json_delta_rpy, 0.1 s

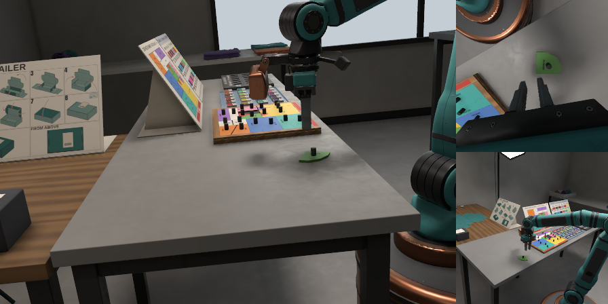R 420 220 73, 1 -1 -100, -1 100 -1, 22. Camera 377 1248 331, 21 -93 -30, -98 -19 -9

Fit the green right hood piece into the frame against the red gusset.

{"arm": {"position": {"x": -2.8, "y": 7.5, "z": -5.3}}}
